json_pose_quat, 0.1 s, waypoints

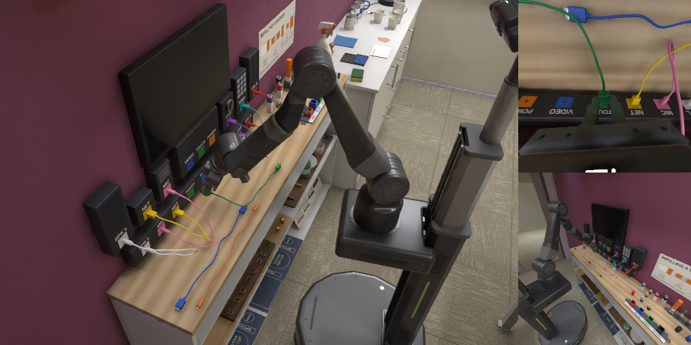R 624 56 108, 42 -1 -91, 2 100 0, 19. Base. Camera 202 1004 1113, 18 -72 -67, -97 -25 0
{"arm": {"position": [0.624, 0.056, 0.108], "rotation": [0.217, 0.009, 0.976, -0.002], "gripper": 0.019}, "base": [0.000, 0.000, 0.000]}

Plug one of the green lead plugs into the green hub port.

{"arm": {"position": [0.630, 0.056, 0.078], "rotation": [0.217, 0.080, 0.973, -0.014], "gripper": 0.000}}
